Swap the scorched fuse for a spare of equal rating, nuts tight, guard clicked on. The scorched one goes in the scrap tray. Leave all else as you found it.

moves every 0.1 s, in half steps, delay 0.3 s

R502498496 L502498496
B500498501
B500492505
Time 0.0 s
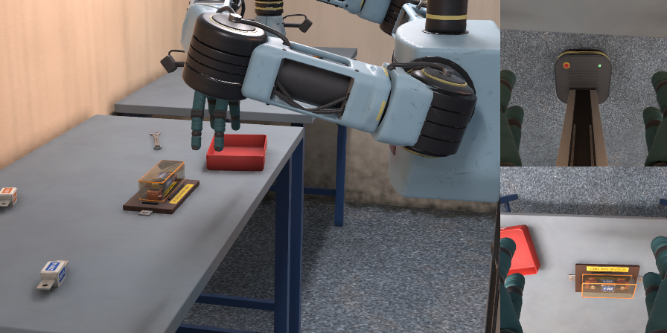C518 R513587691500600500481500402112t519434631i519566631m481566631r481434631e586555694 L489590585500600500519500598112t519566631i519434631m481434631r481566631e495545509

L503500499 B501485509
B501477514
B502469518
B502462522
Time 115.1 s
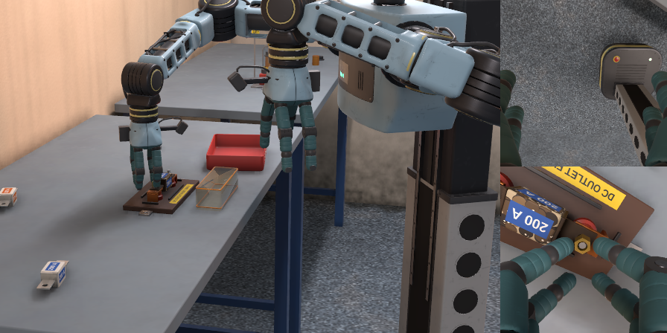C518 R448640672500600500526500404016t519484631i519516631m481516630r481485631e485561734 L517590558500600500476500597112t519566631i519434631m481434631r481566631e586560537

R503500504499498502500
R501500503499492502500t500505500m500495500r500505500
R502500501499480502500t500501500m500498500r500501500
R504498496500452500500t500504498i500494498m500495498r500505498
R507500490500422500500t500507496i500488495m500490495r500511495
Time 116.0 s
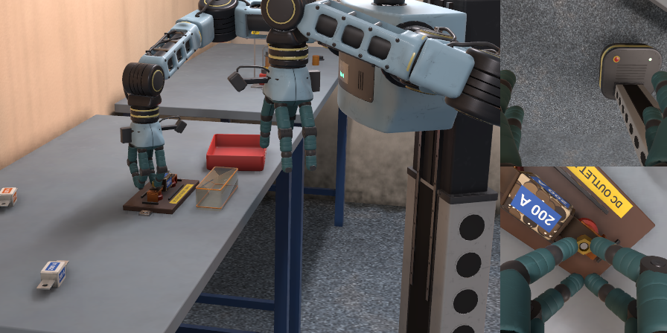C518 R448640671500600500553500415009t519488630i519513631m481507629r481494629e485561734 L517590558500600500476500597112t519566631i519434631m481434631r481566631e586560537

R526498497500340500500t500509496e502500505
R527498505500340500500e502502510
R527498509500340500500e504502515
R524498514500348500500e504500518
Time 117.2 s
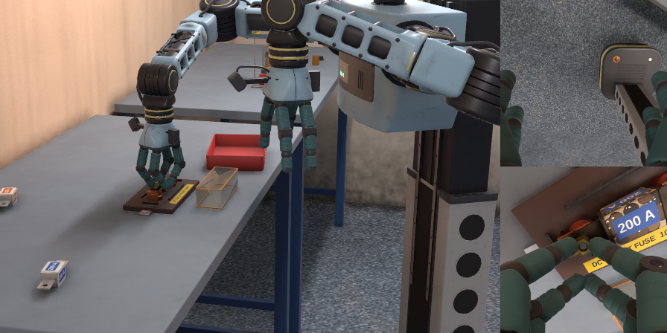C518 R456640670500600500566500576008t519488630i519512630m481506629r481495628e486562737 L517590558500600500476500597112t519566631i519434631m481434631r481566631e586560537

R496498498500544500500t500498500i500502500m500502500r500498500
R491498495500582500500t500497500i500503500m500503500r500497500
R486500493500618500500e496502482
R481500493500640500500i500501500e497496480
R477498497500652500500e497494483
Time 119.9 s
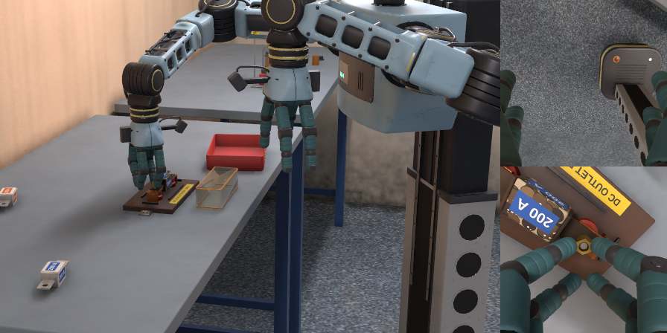C518 R448640671500600500547500412010t519487631i519513631m481508629r481492629e485562734 L517590558500600500476500597112t519566631i519434631m481434631r481566631e586560537

R528498498500340500500m500491496e500504504
R528498503500340500500i500485493e502504510
R527498509500340500500e504502515
R522498514500350500500e504502518
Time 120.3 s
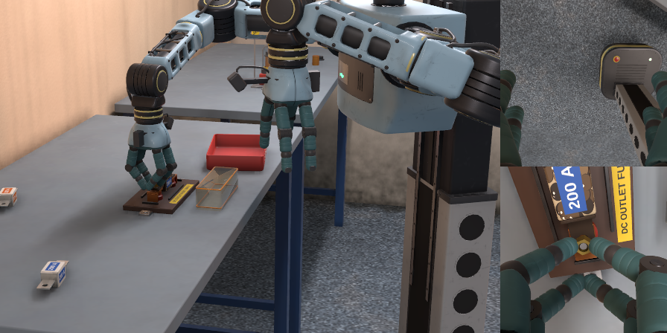C518 R451640669500600500595500470008t519488630i519512631m481506628r481495628e485561734 L517590558500600500476500597112t519566631i519434631m481434631r481566631e586560537

R516498513500390500500e504500513 Le496502500
R510498507500438500500
hold
hold
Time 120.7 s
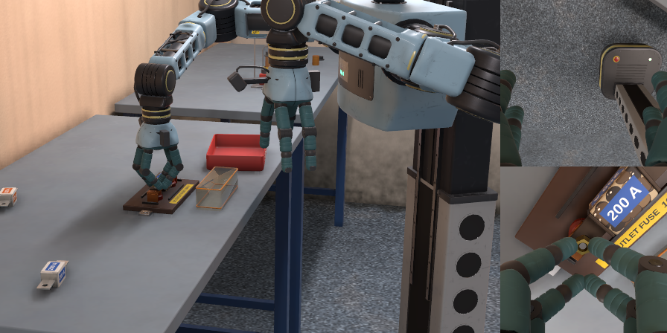C518 R455640669500600500583500555008t519488631i519512631m481506628r481495628e486562736 L517590558500600500476500597112t519566631i519434631m481434631r481566631e586559537

hold
hold
R501498503500502500500t500505498i500493497m500495498r500505498
R502498501500510500500t499500500i500499500m500501500r500501500
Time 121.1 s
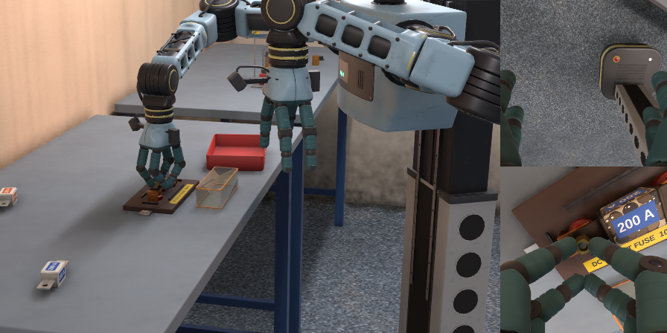C518 R456640670500600500566500575008t519488631i519512631m481506628r481495628e486562737 L517590558500600500476500597112t519566631i519434631m481434631r481566631e586559537

R496500498500544500500t500498500i500502500m500502500r500498500
R492500494499582502500t500497500i500503500m500503500r500497500
R486500493499618502500e496500482
R480498495500640500500e496500482
R477498497498652499500e497496483 Le498498499
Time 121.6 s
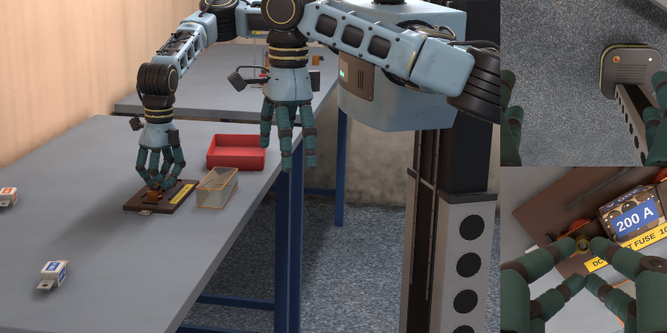C518 R456640670500600500571500571011t518486631i519513631m481508629r481494629e486562737 L517590558500600500476500597112t519566631i519434631m481434631r481566631e586559537

R477498502498658499500e497500487
R478498509500660500500m500503501r500496501e499498493
R479498514500660500500i500501500m500505501r500494501e498498495
R484500519500660500500m500505502r500494502e500496500
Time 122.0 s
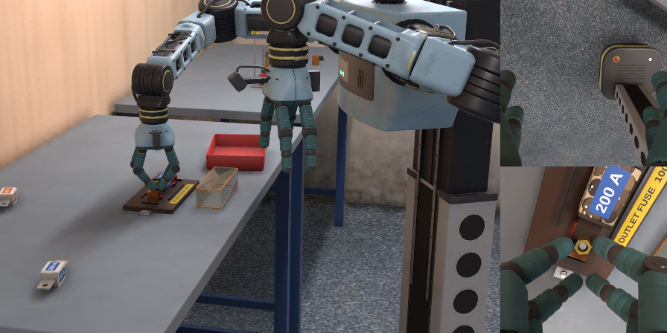C518 R453640669500600500600500508015t519484631i519515631m481510629r481491629e485562734 L517590558500600500476500597112t519566631i519434631m481434631r481566631e586559537

R487500521500652500500m500504501
R492500516500610500500t500499500m500503501r500497501
R496498512500562500500m500502501
hold
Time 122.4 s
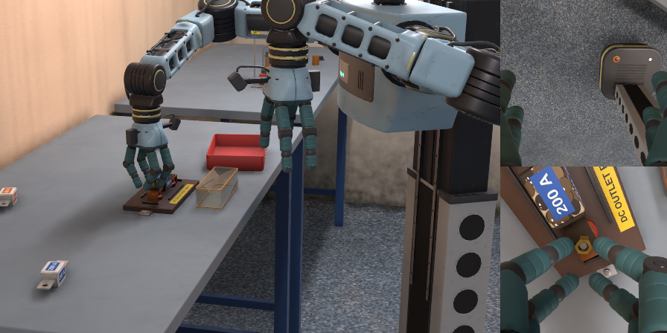C518 R449640670500600500568500427016t519484631i519516631m481513630r481487630e485561734 L517590558500600500476500597112t519566631i519434631m481434631r481566631e586560537

hold
Rt500499501
hold
Rt500504500i500495500m500495500r500504500
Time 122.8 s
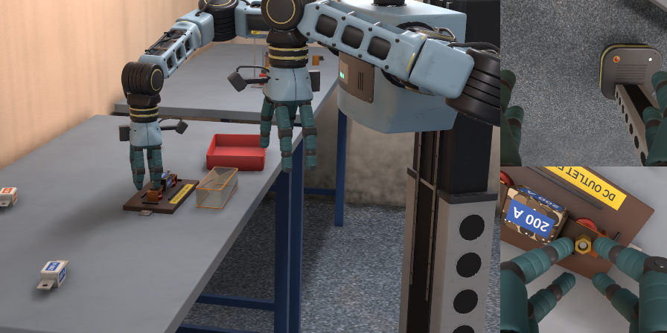C518 R448640672500600500527500404016t518484631i519516631m481516631r481484631e485561735 L517590558500600500476500597112t519566631i519434631m481434631r481566631e586560537

Rt500505500
R502500501500496500500t500505500m500495500r500504500
R503500499500488500500t500501500i500499500m500499500r500501500
R504500497500468500500t500504498i500492497m500494497r500506498
R506500492499438502500t500508496i500486494m500488494r500511495
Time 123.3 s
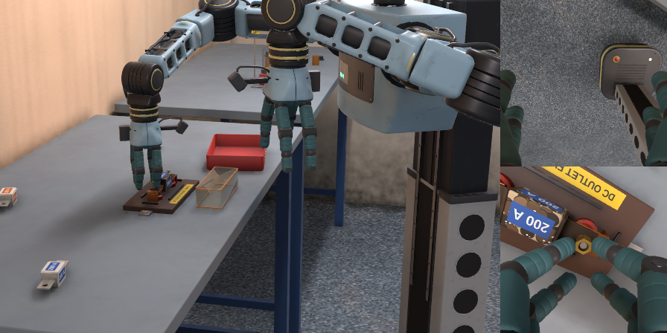C518 R448640672500600500526500404011t518487631i519514631m481513631r481486631e485561735 L517590558500600500476500597112t519566631i519434631m481434631r481566631e586560537

R510498489499406502500t500510495i500484492m500486493r500514493e497504492
R513498487499376502500r500510495e496502489
R520498488500356500500t500510496i500484493m500491496r500509496e499498493
R523498489500346500500r500509496e499502497
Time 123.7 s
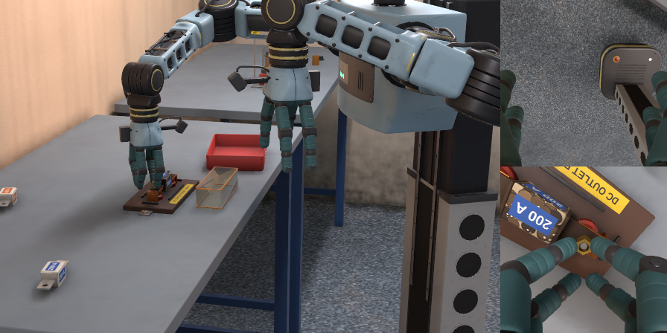C518 R448640671500600500541500409009t518488631i519513631m481507629r481492629e485561734 L517590558500600500476500597112t519566631i519434631m481434631r481566631e586560537

R525498495500342500500e501502503
R527498500500340500500e501504507
R526498506500340500500e504498513
R526498511500340500500e504500515
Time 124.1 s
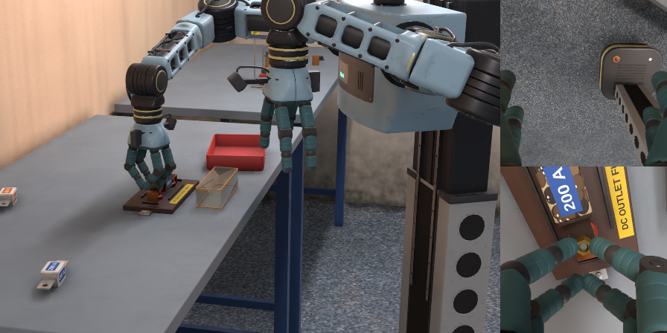C518 R450640669500600500592500460008t518488630i519512631m481505628r481493628e485561734 L517590558500600500476500597112t519566631i519434631m481434631r481566631e586560537

R521498513500368500500e504502515
R513498509500414500500e504498511
R508498506e502498505
hold
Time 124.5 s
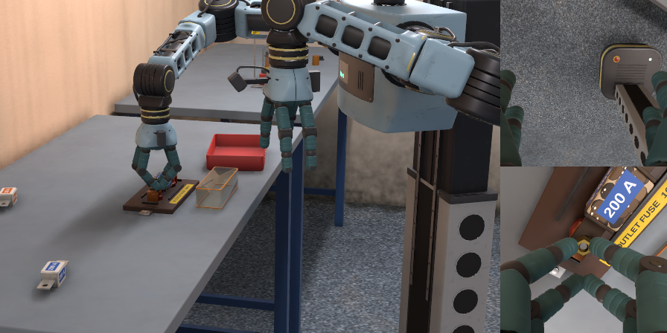C518 R454640669500600500589500546008t518488630i519512631m481505628r481493628e486561736 L517590558500600500476500597112t519566631i519434631m481434631r481566631e586560537

hold
hold
R502498501500502500500t500508497i500488495m500493497r500507497
R502498501500510500500t500503499i500496499m500498499r500502499
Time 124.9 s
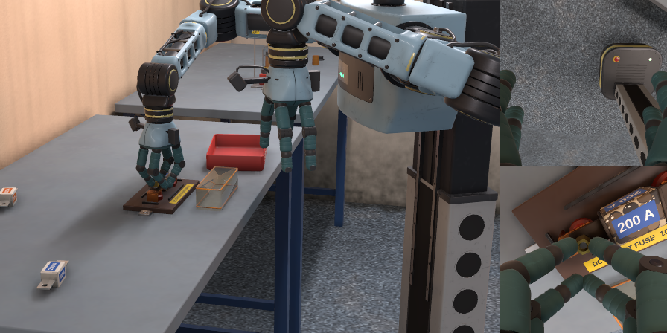C518 R456640670500600500566500575008t518488630i519512631m481505628r481493628e486561737 L517590558500600500476500597112t519566631i519434631m481434631r481566631e586560537

R496498498500544500500t500499500i500501500m500501500r500499500
R492498494500582500500t500497500i500503500m500503500r500497500
R486500493500618500500
R480500495500640500500e495502479
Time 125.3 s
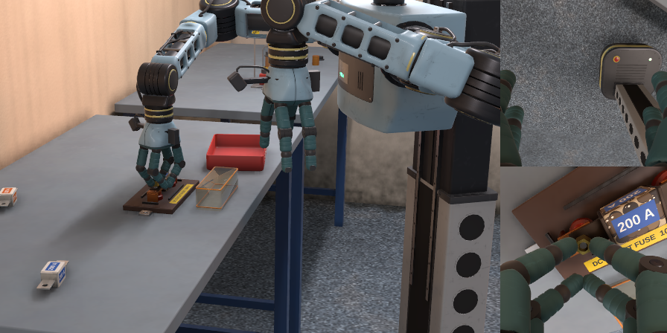C518 R456640670500600500568500573009t519487631i519513631m481506628r481493629e486561737 L517590558500600500476500597112t519566631i519434631m481434631r481566631e586560537

R477500497500652500500e497494483
R477498502500658500500
R478498509500660500500
R480498512500660500500i500501500m500505501r500496501
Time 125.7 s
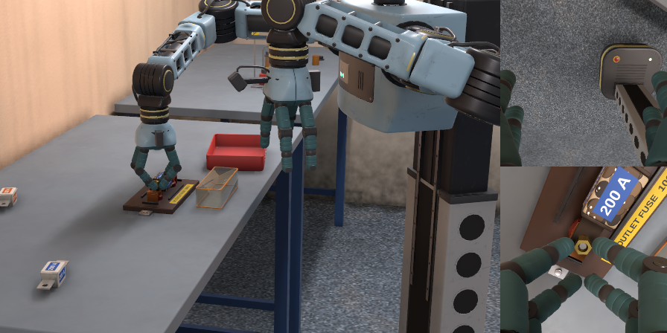C518 R453640669500600500598500518015t518485631i519515631m481508628r481490629e485562735 L517590558500600500476500597112t519566631i519434631m481434631r481566631e586560537

R482498518500660500500t500499500m500506502r500495502e500496500
R486500520500652500500m500506502r500495502e501492503
R492498516500610500500e502494505
R497498510500564500500m500503501r500498501
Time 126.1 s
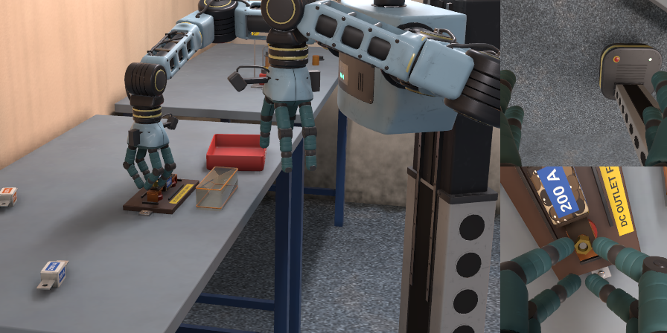C518 R449640669500600500576500435015t518485631i519516631m481510629r481489629e485562734 L517590558500600500476500597112t519566631i519434631m481434631r481566631e586560537

hold
Rr500498500
hold
Rr500499500
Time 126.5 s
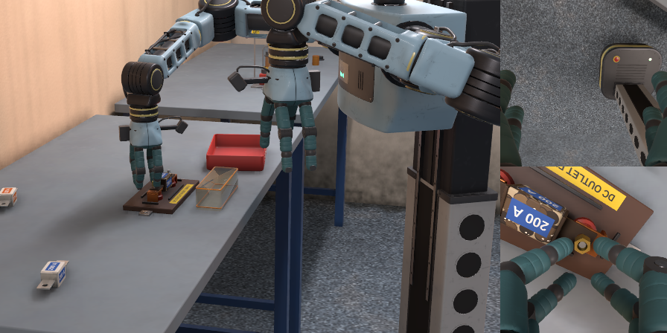C518 R448640671500600500528500404016t518484631i519516631m481515630r481485631e485561734 L517590558500600500476500597112t519566631i519434631m481434631r481566631e586560537

R503500504
Rt500504500i500496500m500496500r500504500
R503500504502498501500
R501500503502496501500t500504500i500496500r500504500
R502500501500492500500t500499500i500498500m500499500
R503500499499478502500t500503499i500494498m500495498r500505498
